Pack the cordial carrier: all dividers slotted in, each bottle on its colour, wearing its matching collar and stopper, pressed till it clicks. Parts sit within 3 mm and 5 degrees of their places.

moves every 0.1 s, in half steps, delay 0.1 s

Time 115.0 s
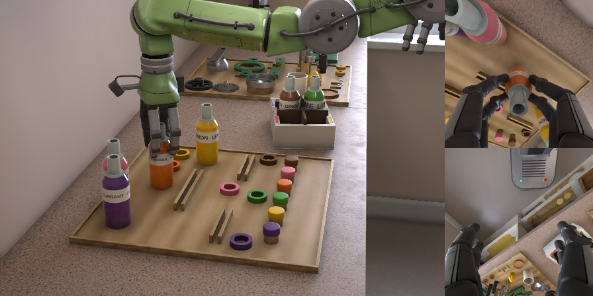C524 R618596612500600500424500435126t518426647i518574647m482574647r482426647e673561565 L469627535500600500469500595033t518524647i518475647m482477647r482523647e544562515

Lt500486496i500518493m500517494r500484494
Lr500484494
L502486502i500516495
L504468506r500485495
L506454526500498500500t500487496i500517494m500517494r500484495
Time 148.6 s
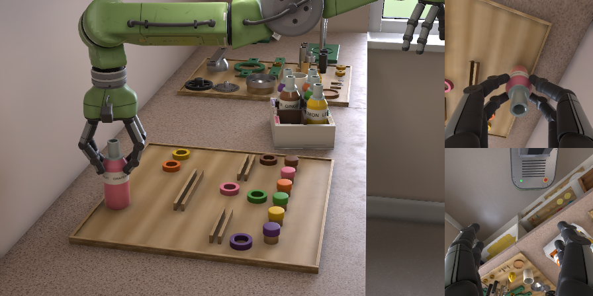C524 R618596612500600500424500435126t518426647i518574647m482574647r482426647e673561565 L450627515499600500400499495031t518524647i518477648m482476647r482524648e527553508

Lt500486495i500520492m500519493r500478492
Lt500483494i500524490m500524491r500474490
L502494500
L506478502r500476490
L513460509
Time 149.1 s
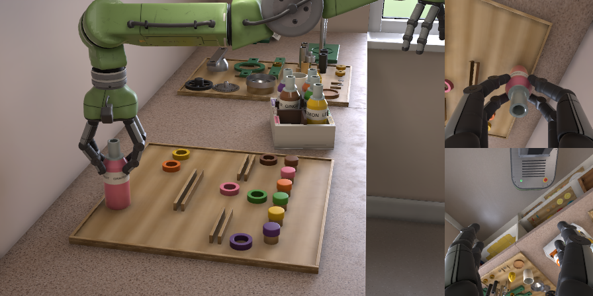C524 R618596612500600500424500435126t518426647i518574647m482574647r482426647e673561565 L450627515500600500400500495027t519522646i518478646m482478646r482521647e527553508

L536452526
L559456546
L578458563
L584458569
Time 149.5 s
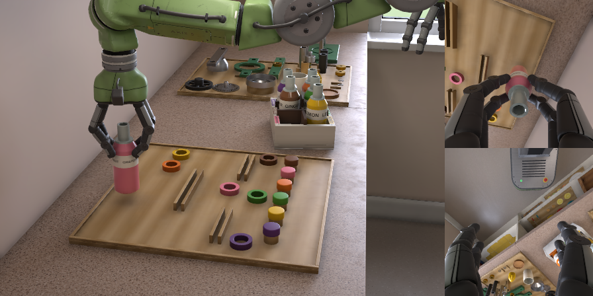C524 R618596612500600500424500435126t518426647i518574647m482574647r482426647e673561565 L456620520499600500400499495027t519522646i518478646m482478646r482521646e534558510

L588462573500502498500
L588466571
L588468571500504498500
L588468571
